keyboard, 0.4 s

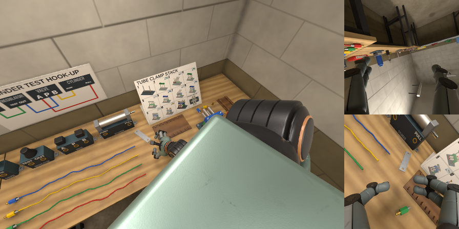R -88 710 328, -51 72 47, 23 -42 88, 44, tips 0 -31 129, 12 30 130, -12 30 130. L -525 692 -269, -95 29 -10, 1 -30 -95, 126, tips 0 75 145, 12 -74 147, -12 -74 147. Base. Head -47 54. Camera 824, 0 81 59, 100 0 0

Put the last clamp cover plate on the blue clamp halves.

R> a42 f21 w41 k14 e14 j2 L> w1
